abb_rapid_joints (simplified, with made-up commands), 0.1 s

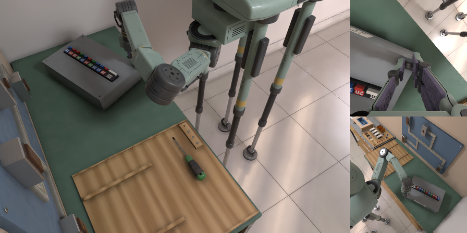R joints -37 110 65 137 59 92 32, 450 -178 95, 0 0 -100, -68 73 0, 15. Torso joints 559. Base. Camera 792 680 923, -32 -51 -80, -84 54 -1
MoveAbsJ [-37.2,109.6,65.0,136.9,58.6,91.7,32.3], v10, fine, tool0;
g_MoveTo 15.4;
Set_torso [559.4];
Set_base [0.0,0.0,0.0];

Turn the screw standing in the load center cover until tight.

MoveAbsJ [-37.4,110.3,65.8,136.6,58.8,90.8,3.1], v40, fine, tool0;
Set_torso [561.2];
